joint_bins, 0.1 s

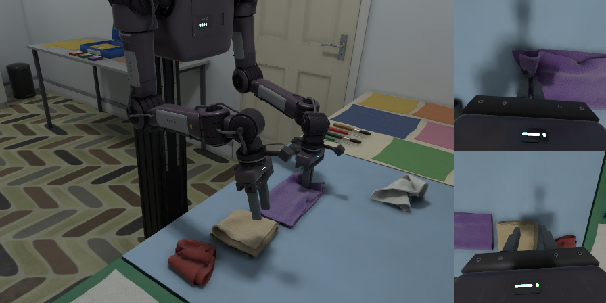R joints -2 -1 7 104 -22 -88 4, 484 -240 912, 25 0 -97, 17 -98 4, 43. L joints 4 3 -14 81 -32 -83 45, 440 121 798, 0 0 -100, 0 -100 0, 7. Torso joints 860. Base. Camera 852 -871 1425, -54 72 -45, 80 61 2

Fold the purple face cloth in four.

128 128 128 128 128 128 128 99 128 128 128 128 128 128 128 12 128 128 128 128
